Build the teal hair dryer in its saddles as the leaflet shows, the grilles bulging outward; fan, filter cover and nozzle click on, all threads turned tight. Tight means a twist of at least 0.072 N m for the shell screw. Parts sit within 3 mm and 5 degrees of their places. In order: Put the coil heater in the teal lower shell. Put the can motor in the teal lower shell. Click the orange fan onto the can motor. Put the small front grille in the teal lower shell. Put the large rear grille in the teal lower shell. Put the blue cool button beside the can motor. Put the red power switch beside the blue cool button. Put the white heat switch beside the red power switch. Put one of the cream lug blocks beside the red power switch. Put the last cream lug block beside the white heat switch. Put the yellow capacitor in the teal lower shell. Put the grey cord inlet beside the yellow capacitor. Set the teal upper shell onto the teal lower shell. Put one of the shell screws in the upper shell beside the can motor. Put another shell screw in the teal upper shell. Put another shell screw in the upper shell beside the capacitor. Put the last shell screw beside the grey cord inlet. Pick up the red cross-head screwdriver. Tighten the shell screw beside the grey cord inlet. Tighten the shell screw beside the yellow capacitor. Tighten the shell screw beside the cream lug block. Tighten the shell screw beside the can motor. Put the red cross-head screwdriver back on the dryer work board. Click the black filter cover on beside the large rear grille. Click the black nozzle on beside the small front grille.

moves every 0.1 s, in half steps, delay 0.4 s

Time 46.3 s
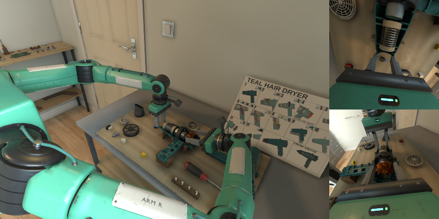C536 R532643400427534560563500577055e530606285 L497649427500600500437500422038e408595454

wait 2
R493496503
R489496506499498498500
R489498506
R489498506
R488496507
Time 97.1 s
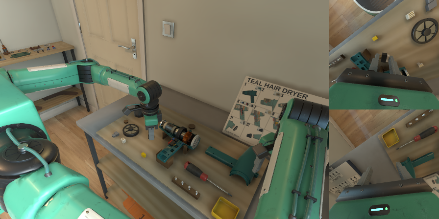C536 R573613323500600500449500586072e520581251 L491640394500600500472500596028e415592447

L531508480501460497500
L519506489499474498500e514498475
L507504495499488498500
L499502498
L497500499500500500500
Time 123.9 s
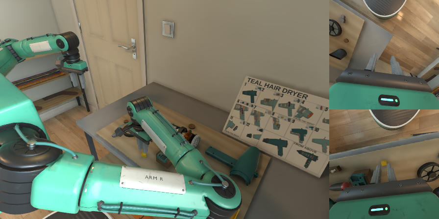C536 R480651383500600500425500566018e531608307 L397613453500600500406500533039e311581480

hold
hold
hold
R499504498502498499500
R500514500502496499500
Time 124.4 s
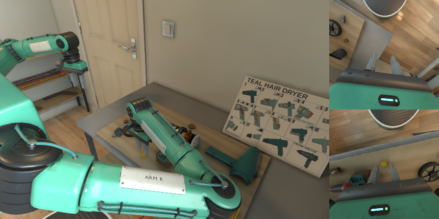C536 R480651383500600499425500567030e531608308 L397613453500600500406500533039e311581480

R499522498500496500500
R499526498500496500500
R500520500
R499512498
hold
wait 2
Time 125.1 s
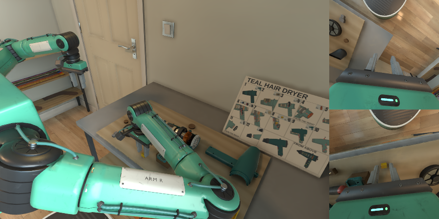C536 R480656384500600500423500564030e531610307 L397613453500600500406500533039e311581480

R499498498500500500483
hold
hold
hold
hold
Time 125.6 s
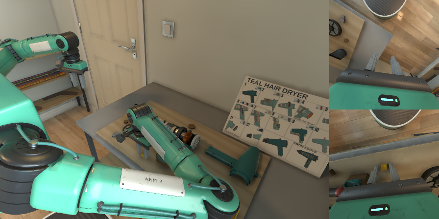C536 R480658383500600500423500564029e531611306 L397613453500600500406500533039e311581480

R500500500500500500495
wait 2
R499490498
R499482498
R499480498
R501478497
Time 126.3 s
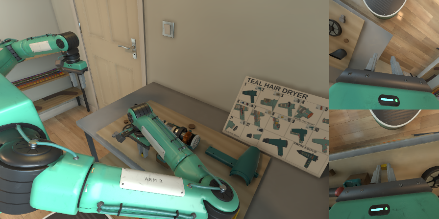C536 R481657384500600500423500564017e531611306 L397613453500600500406500533039e311581480

R511468496
R523456493e511470483
R539446490503500501500
R553444487
R564458482
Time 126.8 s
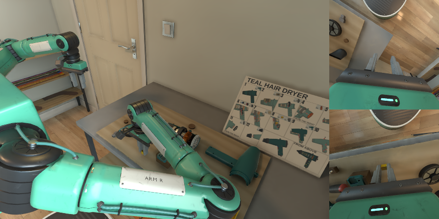C536 R481653383500600500423500564017e531609307 L397613453500600500406500533039e311581480

R566476484
R556492485501500497500
R541504489
R523510493
R509510496
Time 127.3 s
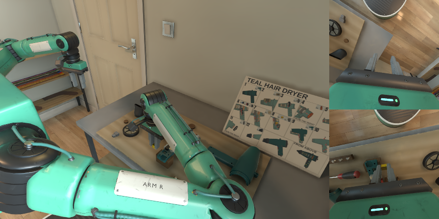C536 R495640380500600501423499564017e533600298 L397613453500600500406500533039e311581480

hold
hold
hold
R497502499
R497506499498500501500
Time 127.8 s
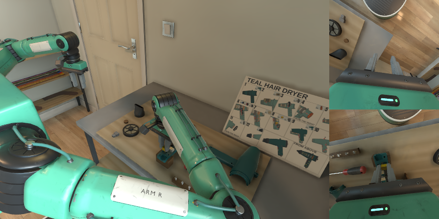C536 R503642378501600502423499564017e533599291 L397613453500600500406500533039e311581480

R497508499
R500508500
R500506500
R497506499
R497508499
R499508498
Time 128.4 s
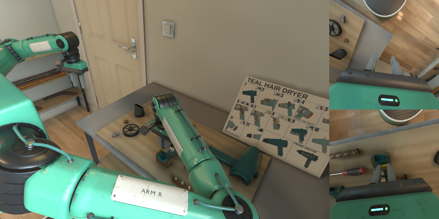C536 R503643378500600501423500564017e532600291 L397613453500600500406500533039e311581480

R499508498
R499510498
R499506498
hold
hold
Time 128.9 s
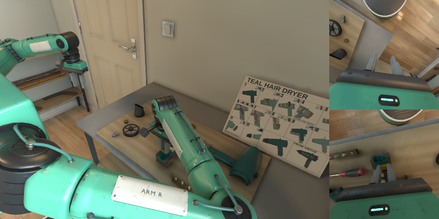C536 R503645379500600501423500564017e532601291 L397613453500600500406500533039e311581480

R499500498
hold
hold
L499498498
R499498498
hold
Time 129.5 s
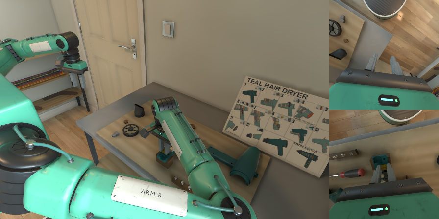C536 R503646379500600501423500564017e532601291 L397613453500600500406500533039e311581480

hold
hold
R497498499500500500517
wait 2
R499494498
R499486498
R496482501
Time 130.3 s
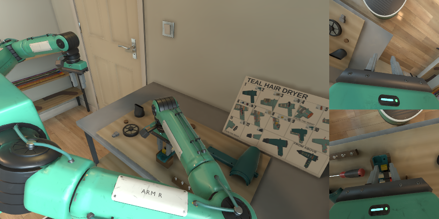C536 R503646379500600501423500564034e532601291 L397613453500600500406500533039e311581480

R491482505
R477484513
R460486524
R439492536
R419498547
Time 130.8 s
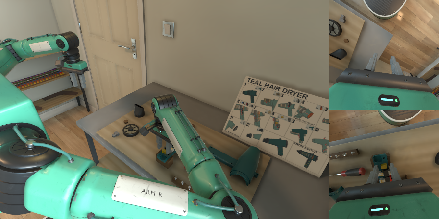C536 R502644379500600501423500564034e532600291 L397613453500600500406500533039e311581480

R408504556
R402508558498500501500e485522613
R402514558e479508615
R404516557e475496610
R404518557e467500606
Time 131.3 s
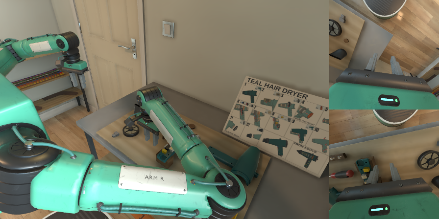C536 R487642389500600501423500564034e533603307 L397613453500600500406500533039e311581480

R404520557
R412522550
R424522543
R444518532
R463514520
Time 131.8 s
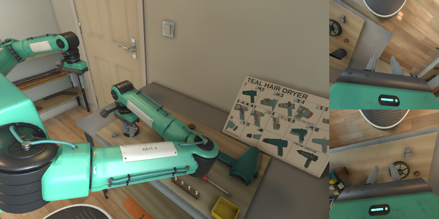C536 R460647405500600499423501564034e526605338 L397613453500600500406500533039e311581480

R480508510
hold
hold
hold
R499498498
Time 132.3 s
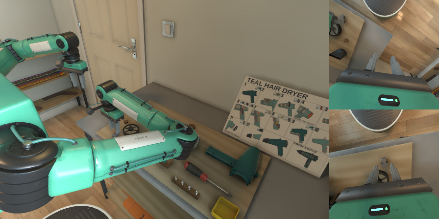C536 R444652415500600499423501564034e514611357 L397613453500600500406500533039e311581480

R499500498
R502506499
R506514498
R506520498
R503522497502500499500
R501518497
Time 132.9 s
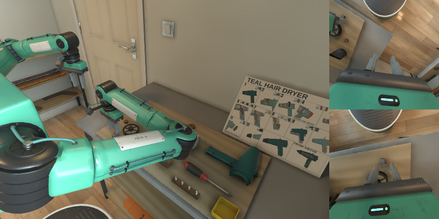C536 R443652416500600499423500564034e514611358 L397613453500600500406500533039e311581480

R501510497
R501504497
hold
hold
hold
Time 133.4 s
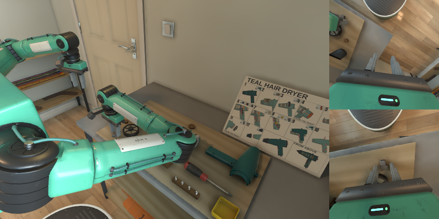C536 R444658416500600500423500564034e514614356 L397613453500600500406500533039e311581480

hold
hold
hold
R500498496
hold
R501498497
hold
R499498498500500500483
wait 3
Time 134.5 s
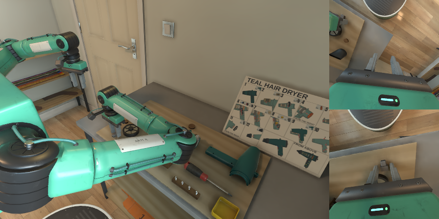C536 R444658416500600500423500564034e514614356 L397613453500600500406500533039e311581480

hold
R501498497501500502495
hold
R501498497500500500500
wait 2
R499490498
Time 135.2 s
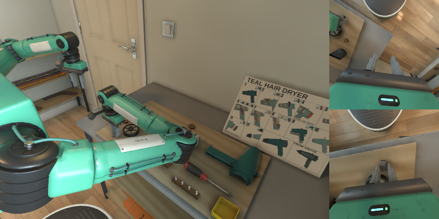C536 R444658416500600500423500564021e514614356 L397613453500600500406500533039e311581480

R500482496
R504480494
R512480491
R525474482
R542470469e531476463
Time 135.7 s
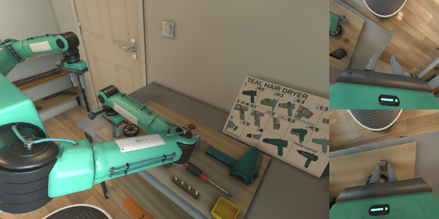C536 R444657416500600500423500564021e514614356 L397613453500600500406500533039e311581480

R561468458
R577466448
R585470441
R588474439
R591478440499500498500
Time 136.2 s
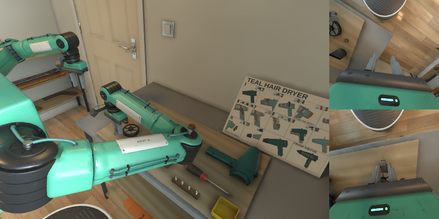C536 R450651412500600500423500564021e518610351 L397614453500600500406500533039e311581480

R588480439
R588480439e523468395
R588482439
R589488441502502499500
R581494444
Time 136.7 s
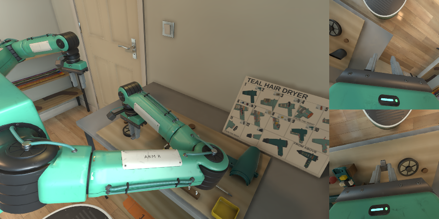C536 R473643397500600501423500564021e530603325 L397613453500600500406500533039e311581480

R566498454499500498500
R549502467
R529506481
R514508491
hold
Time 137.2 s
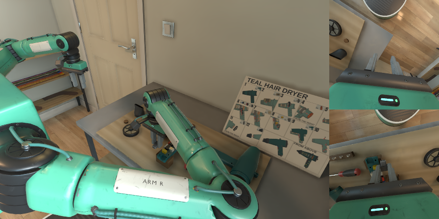C536 R497640380500600502424499564021e534596295 L397613453500600500406500533039e311581480

R499500498
hold
hold
hold
hold
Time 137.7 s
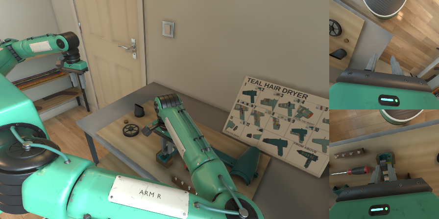C536 R505641376501600501423500564021e533595287 L397613453500600500406500533039e311581480

R496498500
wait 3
R493500492
R488500485
R484504480
R484510480501500502500
